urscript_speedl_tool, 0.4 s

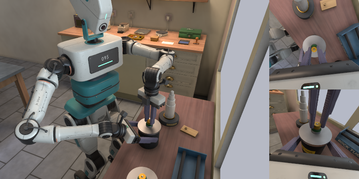R 75 709 709, 78 47 41, 46 0 -89, 109. L 76 629 709, 0 100 1, 70 1 -71, 24. Base. Camera 779, 0 53 85, 100 0 0

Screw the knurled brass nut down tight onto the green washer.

speedl(in_tool([0.000, 0.000, 0.000, 0.00, 0.00, 0.00]), a=5) # right
rq_move(47) # right
speedl(in_tool([0.000, 0.001, 0.000, -0.01, 0.00, 0.77]), a=5) # left
rq_move(216) # left
set_base([0.000, 0.000, 0.000])
